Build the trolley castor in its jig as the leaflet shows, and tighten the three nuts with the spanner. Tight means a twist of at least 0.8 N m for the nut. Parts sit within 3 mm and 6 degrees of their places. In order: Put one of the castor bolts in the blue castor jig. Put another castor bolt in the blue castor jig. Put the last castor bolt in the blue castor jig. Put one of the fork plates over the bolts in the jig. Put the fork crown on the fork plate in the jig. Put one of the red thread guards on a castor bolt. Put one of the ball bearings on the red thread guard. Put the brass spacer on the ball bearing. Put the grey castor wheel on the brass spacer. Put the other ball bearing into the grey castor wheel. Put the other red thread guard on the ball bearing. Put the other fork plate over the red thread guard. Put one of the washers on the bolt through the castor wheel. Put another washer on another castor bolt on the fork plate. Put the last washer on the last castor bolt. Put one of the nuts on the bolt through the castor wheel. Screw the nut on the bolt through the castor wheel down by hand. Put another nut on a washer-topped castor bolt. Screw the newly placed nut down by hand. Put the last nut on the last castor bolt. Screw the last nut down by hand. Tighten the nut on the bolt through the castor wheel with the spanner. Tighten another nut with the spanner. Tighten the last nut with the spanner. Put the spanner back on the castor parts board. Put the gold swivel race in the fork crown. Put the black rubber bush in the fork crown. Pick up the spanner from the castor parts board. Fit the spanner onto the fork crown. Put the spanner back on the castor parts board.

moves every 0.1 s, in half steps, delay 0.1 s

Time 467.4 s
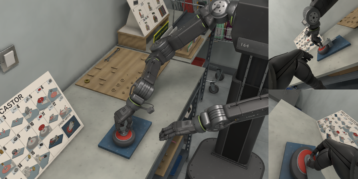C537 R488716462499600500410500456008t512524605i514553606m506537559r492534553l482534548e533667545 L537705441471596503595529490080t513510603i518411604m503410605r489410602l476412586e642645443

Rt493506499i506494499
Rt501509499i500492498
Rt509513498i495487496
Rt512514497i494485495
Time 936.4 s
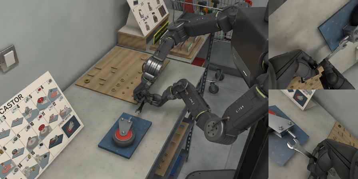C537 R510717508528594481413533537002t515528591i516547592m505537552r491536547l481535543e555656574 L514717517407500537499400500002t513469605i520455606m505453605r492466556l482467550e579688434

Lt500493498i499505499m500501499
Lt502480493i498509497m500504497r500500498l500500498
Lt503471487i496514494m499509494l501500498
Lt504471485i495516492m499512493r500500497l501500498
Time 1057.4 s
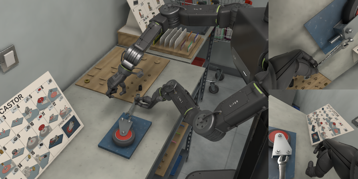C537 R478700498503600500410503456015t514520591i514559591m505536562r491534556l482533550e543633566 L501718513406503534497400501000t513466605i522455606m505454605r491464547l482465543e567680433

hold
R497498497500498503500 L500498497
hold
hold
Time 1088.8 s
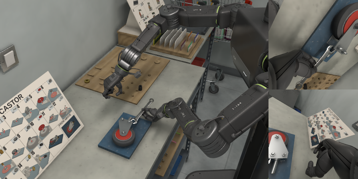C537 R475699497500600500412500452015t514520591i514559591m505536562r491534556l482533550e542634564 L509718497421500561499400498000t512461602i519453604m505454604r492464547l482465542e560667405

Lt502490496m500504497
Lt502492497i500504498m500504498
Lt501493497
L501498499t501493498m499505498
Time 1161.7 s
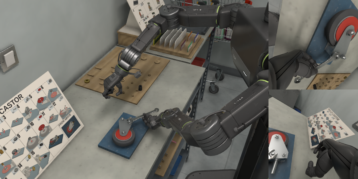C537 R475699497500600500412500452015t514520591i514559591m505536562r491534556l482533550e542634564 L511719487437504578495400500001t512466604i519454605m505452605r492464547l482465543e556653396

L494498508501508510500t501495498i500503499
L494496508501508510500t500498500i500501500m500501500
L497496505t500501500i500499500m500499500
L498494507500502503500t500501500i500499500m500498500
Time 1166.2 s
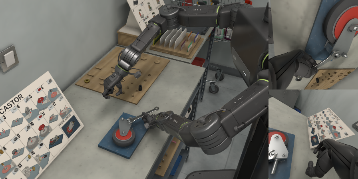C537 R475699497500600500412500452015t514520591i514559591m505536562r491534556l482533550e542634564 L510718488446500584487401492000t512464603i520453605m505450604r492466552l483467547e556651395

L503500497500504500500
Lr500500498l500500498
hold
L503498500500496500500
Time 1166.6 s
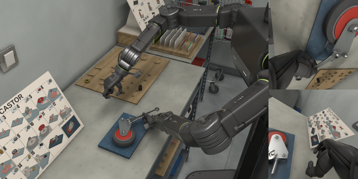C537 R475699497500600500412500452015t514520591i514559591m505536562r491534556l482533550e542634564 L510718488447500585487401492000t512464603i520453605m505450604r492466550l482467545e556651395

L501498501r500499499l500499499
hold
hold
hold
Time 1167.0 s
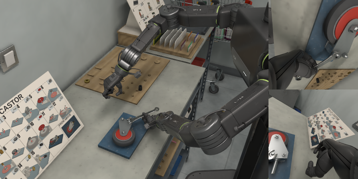C537 R475699497500600500412500452015t514520591i514559591m505536562r491534556l482533550e542634564 L510718488446501584487401492000t512464603i520453605m505450604r492465548l482466543e556651395

L506498500t501491497i499507498m500503499r499499499l500499500
L508500501t501492497i499506498
L513498502t501493497m500502499
L517498504r500499499
L518494505495500494500t501493498
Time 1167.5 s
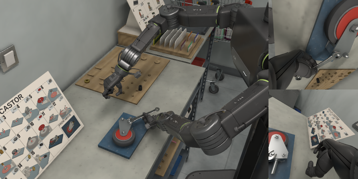C537 R475699497500600500412500452015t514520591i514559591m505536562r491534556l482533550e542634564 L511719488446501584487401492000t512465604i520453605m505450605r491465547l482465543e556652395

L517492507488500487500i499505498
L511492504488500487500t501494498
L508496503
hold
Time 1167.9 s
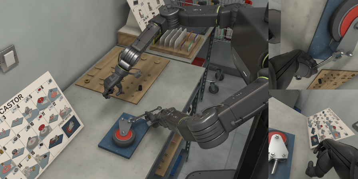C537 R475699497500600500412500452015t514520591i514559591m505536562r491534556l482533550e542634564 L513718489446507584481402496001t512465604i520453605m505450604r491464547l482465543e552646397

L504498499
hold
hold
hold
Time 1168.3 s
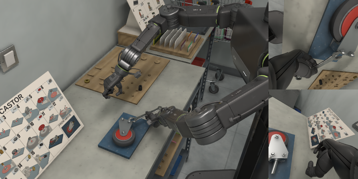C537 R475699496500600500412500452015t514520591i514559591m505536562r491534556l482533550e542634564 L514718489446509584480402498001t512465604i520454605m505450604r491464547l482465543e552644398

L500500500499502496500
L499500499496504493500
L497500497496504493500
L497500497
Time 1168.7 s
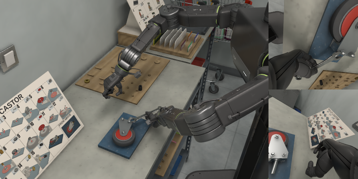C537 R475699497500600500412500452015t514520591i514559591m505536562r491534556l482533550e542634564 L514718489448512584477403499001t512465604i520454605m505450604r491464547l482465543e551643399

hold
hold
hold
L500500500499498499500
L497502500
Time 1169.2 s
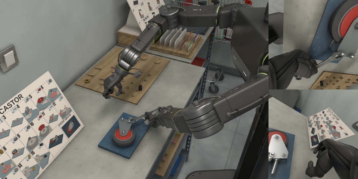C537 R475699497500600500412500452015t514520591i514559591m505536562r491534556l482533550e542634564 L513718489448513585476403500001t512465604i520454605m505450604r491464547l482465543e549641400

L494500500499498499500
L493500498
L492498497
L493500495
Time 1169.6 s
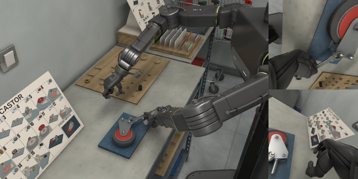C537 R475699497500600500412500452015t514520591i514559591m505536562r491534556l482533550e542634564 L512719489448514584475403500001t512465604i520454605m505450604r491464547l482465543e549640401

L495500497
L496500498
L496500498
L496500498
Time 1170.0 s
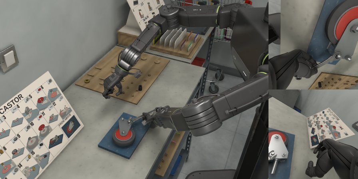C537 R475699497500600500412500452015t514520591i514559591m505536562r491534556l482533550e542634564 L510719488448514584475403500001t512465604i520454605m505450604r491464547l482465543e549640402

hold
hold
hold
hold
L501500504505494509500
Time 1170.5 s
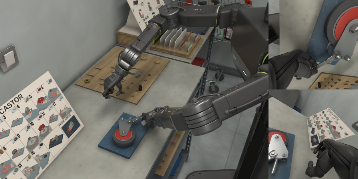C537 R475699497500600500412500452015t514520591i514559591m505536562r491534556l482533550e542634564 L510719488448514584475403500001t511465604i520454605m505449604r491464547l482465543e548640402

L499500508509486519500t501496499i499504499m500502500
L499498508509486519500t500499500i500501500m500501500
L500496503t500501500i500499500m500499500
L500494503501498507500t500501500m500498500
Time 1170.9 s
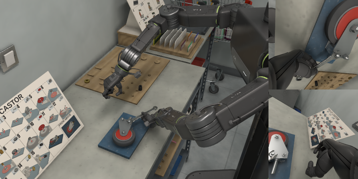C537 R475699496500600500412500452015t514520591i514559591m505536562r491534556l482533550e542634564 L509719489442506581483402495002t511466604i520453606m506450605r491464547l482465543e552647399

L498494504501502504500t500502500i500498500m500498500
L498496507500502506500t500502500m500498500
L497496508501502507500m500500499
L497496508501502507500i500500499
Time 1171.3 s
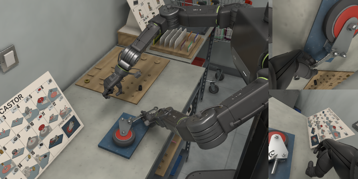C537 R475699497500600500412500452015t514520591i514559591m505536562r491534556l482533550e542634564 L508718490442504581486401495006t511468604i520450606m506447605r491464547l482465543e553649399

L497494508501502507500m500501500
L497494505501502507500i499501499m500502501
L498496504502502506500
L500496503m500502500
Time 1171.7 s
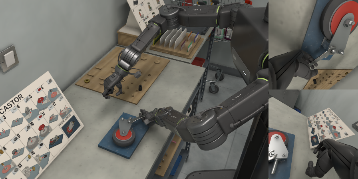C537 R475699497500600500412500452015t514520591i514559591m505536562r491534556l482533550e542634564 L507717492443501582490401495006t511468604i520450605m506449605r491464547l482465543e554651399

hold
hold
hold
Lt501499500i500499500m500502500r500502509l501502507
Lt501497501m500504501
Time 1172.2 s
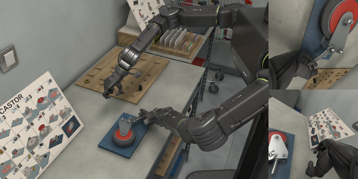C537 R475699497500600500412500452015t514520591i514559591m505536562r491534556l482533550e542634564 L507717492443500582491401494005t511468604i520450605m506450605r491464547l482465543e554652399

hold
Lt501496500i500499500m500505500l500500502
Lt501497499i500501500m500502499
Lt501489496i499505499m499505497r500500498l500500499
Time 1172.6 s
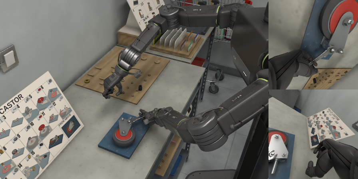C537 R475699497500600500412500452015t514520591i514559591m505536562r491534556l482533550e542634564 L507717492443500582491401494001t512465605i520448605m506454606r492466556l482467550e554652399

L501500499499502501500t503481490i499510496m499509494l500500498
L503502497497504503500t503476486i498512495m499512493r500500497l501500498
L503502495495506507500l501500498
L506502492495510510500r500500498l501500498
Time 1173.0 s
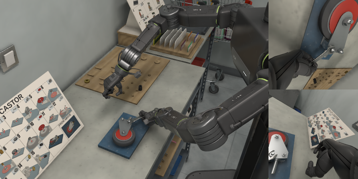C537 R475699497500600500412500452015t514520591i514559591m505536562r491534556l482533550e542634564 L507717492444500583492400495000t514457601i520452604m505457603r492466553l482467548e554652399

L509502489494512511500t502482489r500500498l500500498
L510502491494512511500r500500498l500500498
L509502492494510508500r500500498l500500498
L506502495497506505500r500500498
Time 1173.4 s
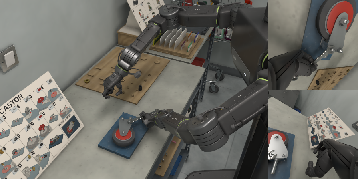C537 R475699497500600500412500452015t514520591i514559591m505536562r491534556l482533550e542634564 L508718491449500586497400498000t514456601i519452604m505457603r492466551l482467546e554651398

Lr500500498l500499498
Lr500499498
hold
Lr500499499l500499499
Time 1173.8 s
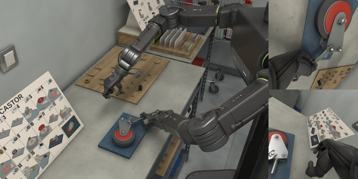C537 R475699497500600500412500452015t514520591i514559591m505536562r491534556l482533550e542634564 L509718490452500587500400500000t514456601i519452604m505457603r492465548l482466543e555651398

Lr500499499
hold
Lt499507504i501498502m500499502r500501508l500502507
Li501501502m500501502
L506498498i500503500
L508498501i500507500m500499500
L501498499t499497499i499505499m500503498
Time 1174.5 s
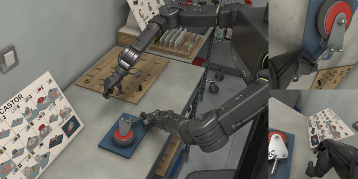C537 R475699497500600500412500452015t514520591i514559591m505536562r491534556l482533550e542634564 L509718490452500587500400500000t514461604i520452606m505457606r492466555l482468550e555651398

Lt500485493i498508496m499508495r500500498l501499499
Lt502475487i496513493m499513493l501500498
Lt503473484i497514492m499513492r500500497l501500498
Ll501500498
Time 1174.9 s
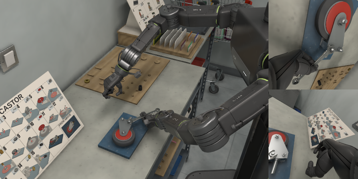C537 R475699497500600500412500452015t514520591i514559591m505536562r491534556l482533550e542634564 L509718490452500587500400500000t513459603i519454606m504459604r492466554l482467549e555651398

Lt503477486r500500498l501500498
L506500500r500500498l500500498
L511500501i495512494r500500498l500500498
L517500504r500500498l500500498
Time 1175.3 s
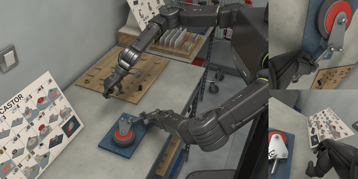C537 R475699497500600500412500452015t514520591i514559591m505536562r491534556l482533550e542634564 L509718491452500587500400500000t514456602i522456605m505460604r492466551l483467546e554651398

L522498507r500500498
L525498510m499510494r500500498l500499499
L528498510m499508495l500499499
L524498506t502481488i494512494m499507496r499499499
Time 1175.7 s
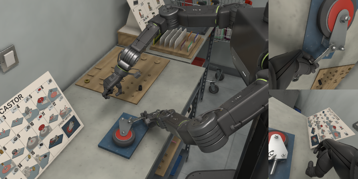C537 R475699496500600500412500452015t514520591i514559591m505536562r491534556l482533550e542634564 L511718492451500587500400500000t515454601i523456604m505463602r492466549l482467544e555652398

Ll500499499
L513498499t502482489i493512494r500499499
Lm499506497r500499499
Lr500499499
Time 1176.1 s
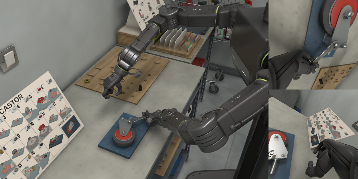C537 R475699497500600500412500452015t514520591i514559591m505536562r491534556l482533550e542634564 L512718493451500587500400500000t515453601i523457604m505463602r492465548l482466543e555652398

Ll500499500
hold
Li493513493
hold
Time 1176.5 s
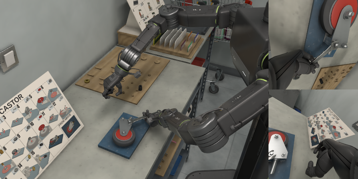C537 R475699497500600500412500452015t514520591i514559591m505536562r491534556l482533550e542634564 L513718493452500588500400500000t515453601i523457604m505464602r492464547l482465543e555652398

Lt501483490i494513494m499505497
L510500502t502487493i498510496m500501500
L514500504t502489494i497508496m500499501
L518498505t500491495i496508496m500499501
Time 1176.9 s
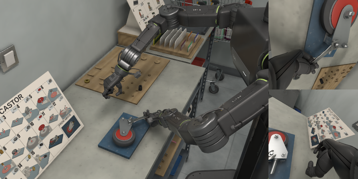C537 R475699497500600500412500452015t514520591i514559591m505536562r491534556l482533550e542634564 L513718493452500588500400500000t514453601i521458604m505465601r492464547l482465543e555652398

L521498508t500492497i497508497m500498502
L525498510t501493497i498507497
L526500512t501494497
L525500510t501494497
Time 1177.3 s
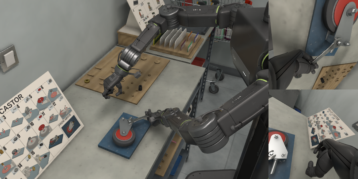C537 R475699496500600500412500452015t514520591i514559591m505536562r491534556l482533550e542634564 L515718494452500588500400500000t513453601i520457604m504465601r492464547l482465543e555653398

L521498508m501497502
L515498505t501495498
L510498502m501496503
hold
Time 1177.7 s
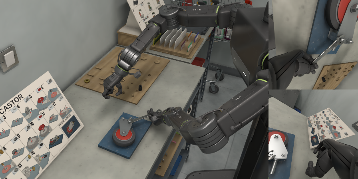C537 R475699496500600500412500452015t514520591i514559591m505536562r491534556l482533550e542634564 L517718495452500588500400500000t514454602i520457604m505465601r492464547l482465543e555653398

hold
hold
L506500500m500495503
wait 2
L506498498500502500500i498506497
L504498496500504500500t502487493i497510495m500499501
L505498490500506500500t503481488i496513493m500502499
L505498488500508500500t504480487
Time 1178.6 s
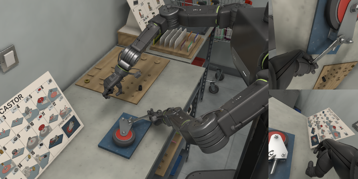C537 R475699497500600500412500452015t514520591i514559591m505536562r491534556l482533550e542634564 L517718495453500588500400500000t513453601i520458604m504465601r492464547l482465543e555653398

hold
Lm499506497
Lt502482489i496512494
Lt503482489
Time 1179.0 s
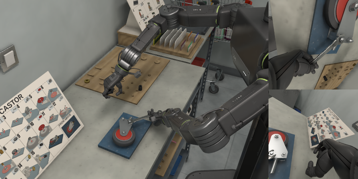C537 R475699497500600500412500452015t514520591i514559591m505536562r491534556l482533550e542634564 L518718494456500590500400500000t514452601i521458603m505465601r492464547l482465543e555652397

hold
Lt506480488i500510495
Li500510496
Lt505480488i499510495
